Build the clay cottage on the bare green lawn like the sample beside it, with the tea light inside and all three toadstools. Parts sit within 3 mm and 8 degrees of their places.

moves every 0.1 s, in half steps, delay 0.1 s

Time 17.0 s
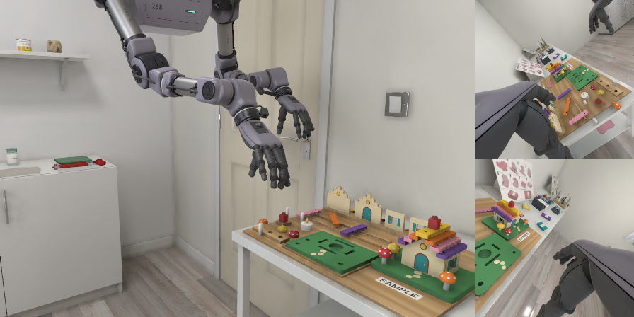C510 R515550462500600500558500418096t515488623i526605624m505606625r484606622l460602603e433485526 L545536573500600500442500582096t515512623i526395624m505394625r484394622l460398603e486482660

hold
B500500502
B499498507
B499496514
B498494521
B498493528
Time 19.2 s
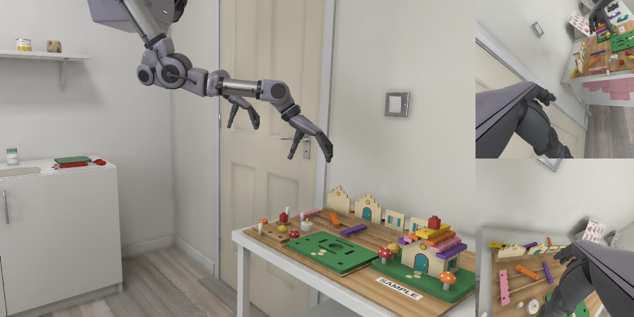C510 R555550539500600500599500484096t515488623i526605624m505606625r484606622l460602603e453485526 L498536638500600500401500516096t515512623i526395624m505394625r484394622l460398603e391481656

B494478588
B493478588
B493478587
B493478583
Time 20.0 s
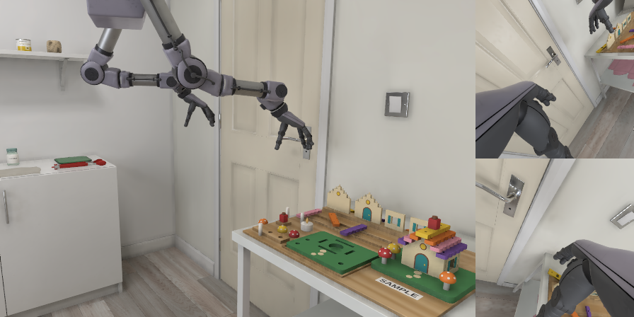C510 R547550592500600500595500531096t515488623i526605624m505606625r484606622l460602603e462485533 L450536653500600500405500469096t515512623i526395624m505394625r484394622l460398603e347481621

B495484562
B495485557
B496487551
B496489545
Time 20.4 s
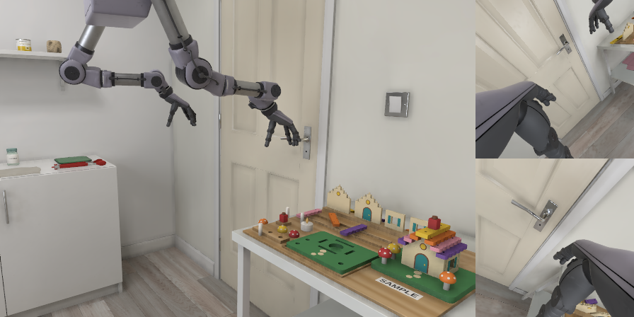C510 R538550610500600500588500547096t515488623i526605624m505606625r484606622l460602603e464485537 L432536653500600500412500453096t515512623i526395624m505394625r484394622l460398603e337481604

B497491538
B497492532
B498493526
B498495518
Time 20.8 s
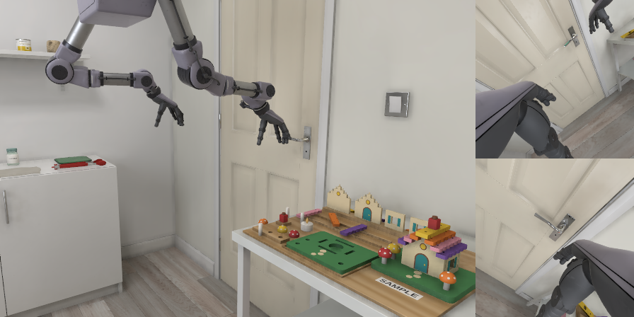C510 R531550619500600500583500556096t515488623i526605624m505606625r484606622l460602603e465485539 L422536652500600500417500444096t515512623i526395624m505394625r484394622l460398603e333481595

B499497511
hold
hold
hold
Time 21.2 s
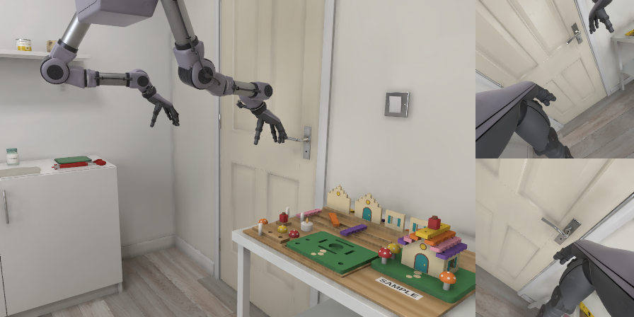C510 R529550622500600500581500559096t515488623i526605624m505606625r484606622l460602603e466485539 L418536651500600500419500441096t515512623i526395624m505394625r484394622l460398603e332482591

hold
hold
R503502497500502500500
R506504492502506499500
R510508484500510497500
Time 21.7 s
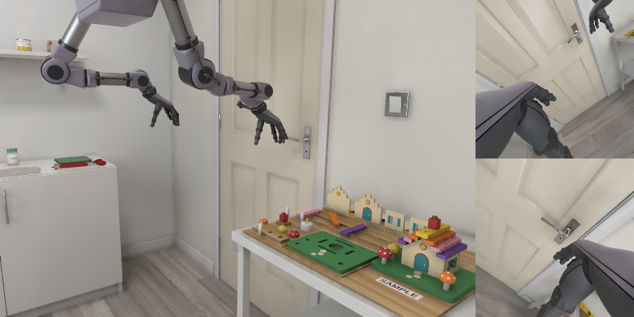C510 R530550621500600500582500557096t515488623i526605624m505606625r484606622l460602603e466485539 L418536651500600500419500442096t515512623i526395624m505394625r484394622l460398603e332482591

R515512474500514494500
R523514468502518493500
R528516458504522492500
R532518452505526490500
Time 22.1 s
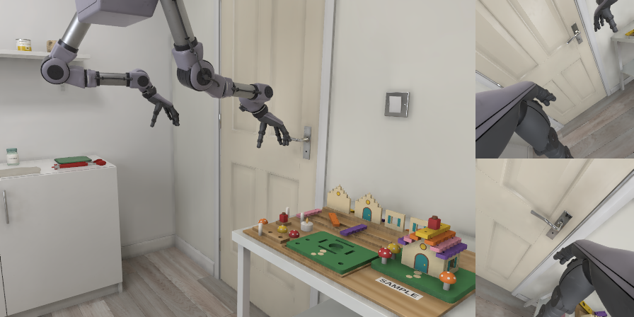C510 R534553615505600502588495546096t515488623i526605624m505606625r484606622l460602603e465487536 L418536651500600500419500442096t515512623i526395624m505394625r484394622l460398603e332482591

R534520445505530488500
R539518438508532485500
R543516430510534481500
R545514423512534480500
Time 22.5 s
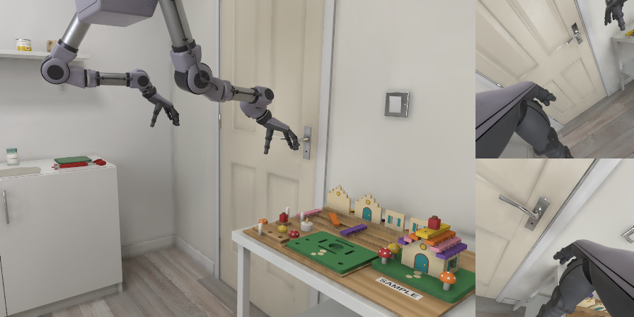C510 R541556604514599505595486528096t515488623i526605624m505606625r484606622l460602603e464489532 L418536651500600500419500442096t515512623i526395624m505394625r484394622l460398603e332482591

R545508420515534477500
R545502417518532475500
R544496413521530472500
R543490411524528469500
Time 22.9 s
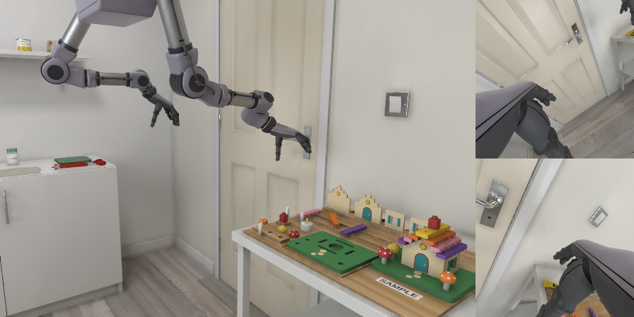C510 R552557588531594511595468503096t515488623i526605624m505606625r484606622l460602603e461493524 L418536651500600500419500442096t515512623i526395624m505394625r484394622l460398603e332482591

R541480413526524465500
R541468421529514463500
R542450428532504460500
R538436442533492462500
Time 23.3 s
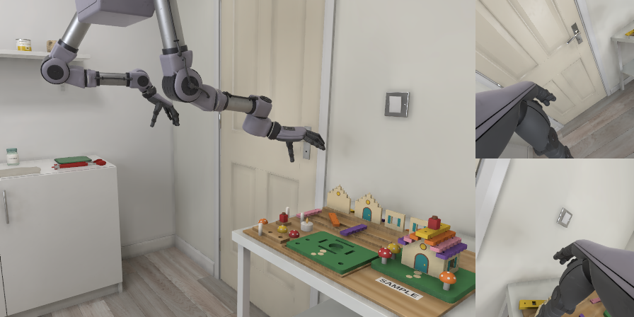C510 R563550570558578525582446481096t515488623i526605624m505606625r484606622l460602603e457496510 L418536651500600500419500442096t515512623i526395624m505394625r484394622l460398603e332482591

R529428457532480463500
R518422472530468467500
R507412496522450473500
R494412524507434481500e507498447
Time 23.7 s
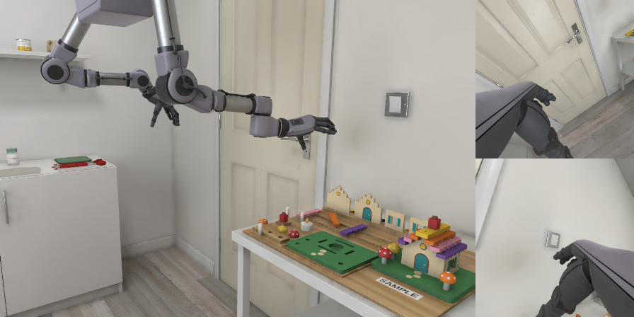C510 R567536564565558549572433483096t515488623i526605624m505606625r484606622l460602603e456497501 L418536651500600500419500442096t515512623i526395624m505394625r484394622l460398603e332482591

R480424535492430488500e514496454
R466446528480434498500
R462466511471442506500
R462484493463452513500
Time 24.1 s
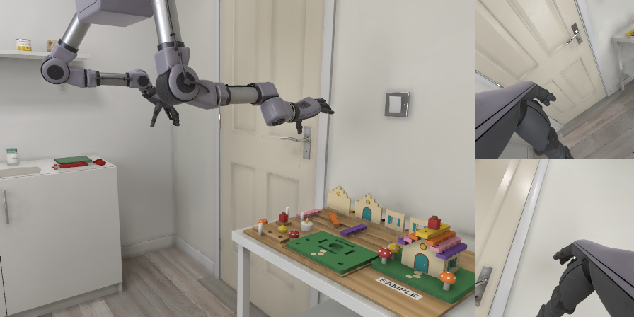C510 R561522571539560570568430522096t515488623i526605624m505606625r484606622l460602603e458496491 L418536651500600500419500442096t515512623i526395624m505394625r484394622l460398603e332482591

R467496476459462516500
R468504459456472519500
R476508447454484520500
R483508436453494519500
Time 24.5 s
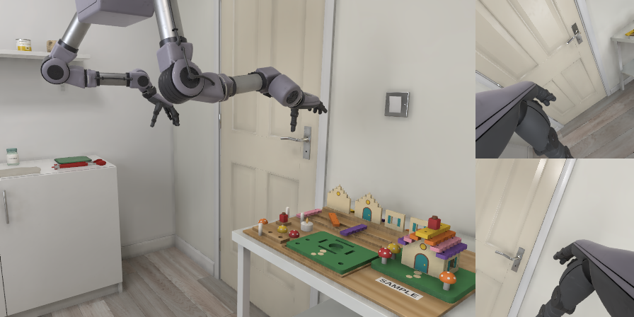C510 R553523562513584552565453560096t515488623i526605624m505606625r484606622l460602603e462494481 L418536651500600500419500442096t515512623i526395624m505394625r484394622l460398603e332482591

R489504431455500517500
R493498427456506516500
R495494429460512515500
R499492433465514511500
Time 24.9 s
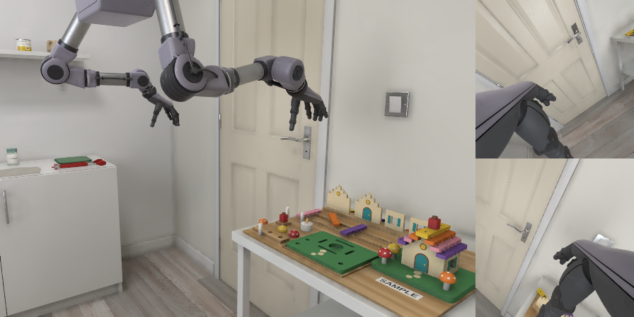C510 R551524546504597523572481567096t515488623i526605624m505606625r484606622l460602603e465492475 L418536651500600500419500442096t515512623i526395624m505394625r484394622l460398603e332482591

R499490440470514507500
R500488448475514505500
R499488456480514504500
R500490466484510503500
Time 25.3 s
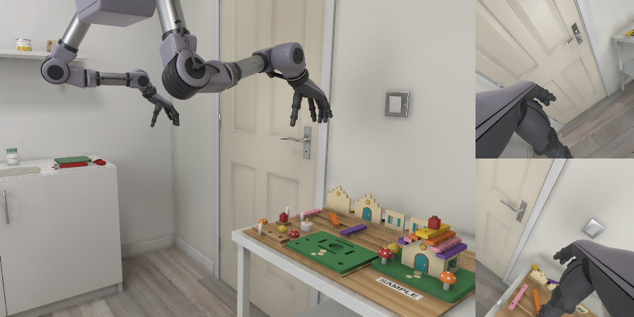C510 R551522535501600507578495562096t515488623i526605624m505606625r484606622l460602603e466491473 L418536651500600500419500442096t515512623i526395624m505394625r484394622l460398603e332482591

R499492477488508502500
R498496488
hold
hold
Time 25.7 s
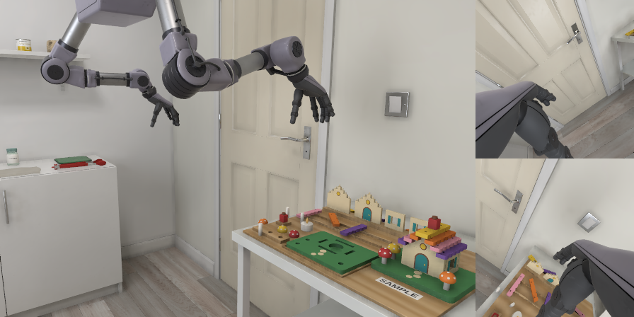C510 R551520531500600500581500559096t515488623i526605624m505606625r484606622l460602603e466490471 L418536651500600500419500442096t515512623i526395624m505394625r484394622l460398603e332482591

R501500502
hold
Rr501487501l501497502
Rr503461494l505476506
Rr505440468l511445493
Rr503451451l512442464
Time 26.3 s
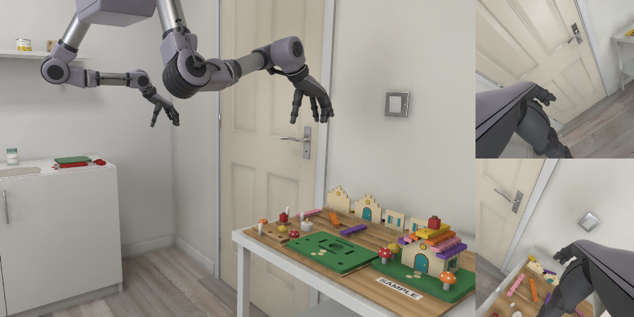C510 R551520531500600500581500559096t515488623i526605624m505606625r487576619l464584609e466490471 L418536651500600500419500442096t515512623i526395624m505394625r484394622l460398603e332482591

Rr501478454l506466452
Rl501492467
Rl500500490
Rt500501500i500499500m500499500l500501496
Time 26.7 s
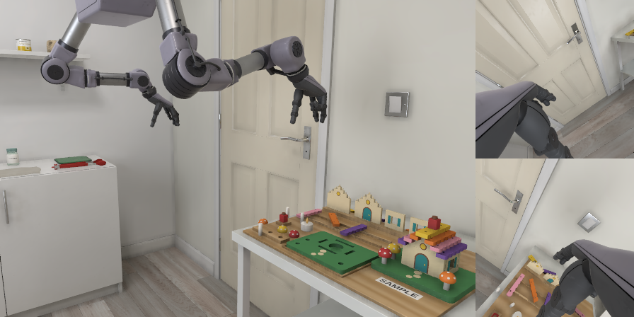C510 R551520531500600500581500559096t515488623i526605624m505606625r489540567l473537562e466490471 L418536651500600500419500442096t515512623i526395624m505394625r484394622l460398603e332482591

R500504500t500504501i500496501m500496500 L499502511
R500510500t500507501i499493501m500493500 L496504527
R500530503t500509501i499491501m500490500 L495506544
R500554503t500510500i499490500m500489500 L493506553
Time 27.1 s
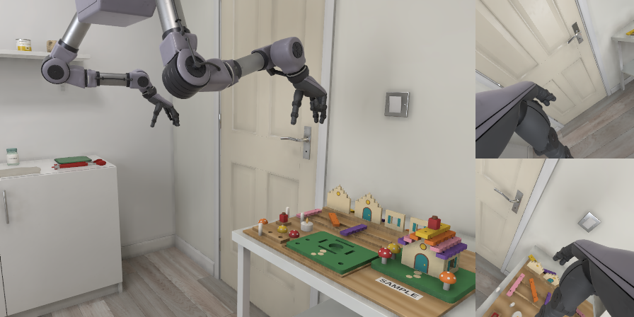C510 R551521531500600500581500559095t515492624i525601625m505602625r489540566l473538559e466490472 L418537653500600500419500442096t515512623i526395624m505394625r484394622l460398603e331481594

R498568504500502500500t500510500i499491500m500489500 L491504555501500502500
R498570504t500510500i499491500m500490500 L492502549
R500552503t500511500i499490500m500490500 L496500532
R501528502500500500500t500511500i499490500m500489500 L499500514
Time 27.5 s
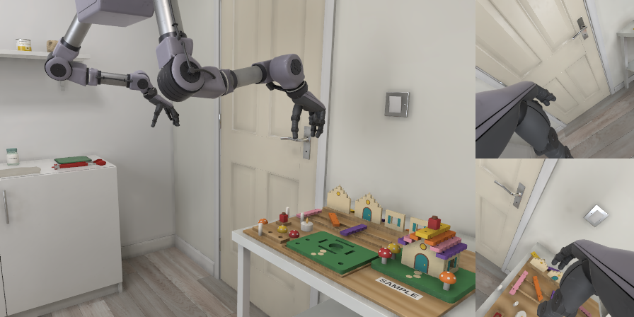C510 R551534532500600500581500558068t515505624i524588626m505588625r489540566l473538559e462493476 L416538664499600500419500442096t515512623i526395624m505394625r484394622l460398603e328477607

R502510499t500511500i499490500m500489500
Rt500510500i499490500m500489500
Rt500510500i499489500m500489500
Rt500509500i499494500m500495500
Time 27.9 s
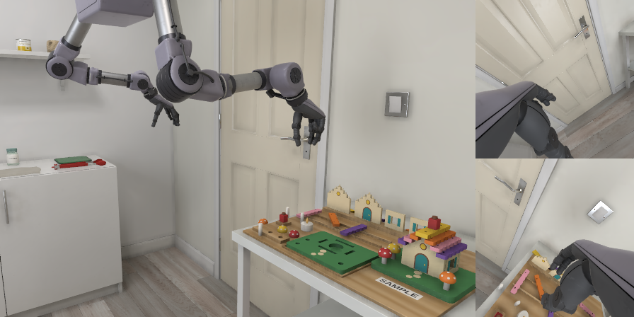C510 R551538532500600500581500558038t515520624i523573626m505573625r489540566l473538559e461493477 L416538665499600500419500442096t515512623i526395624m505394625r484394622l460398603e328476609

Rt500503500i500495500m500496500
R500504500t500503500 L500504500
R500512500t500503499i500496499m500497499r500500499e501512502 L500512500e498512501
R500524500t500499500i500499500m500499500r500500499e501526502 L500524500e498524501
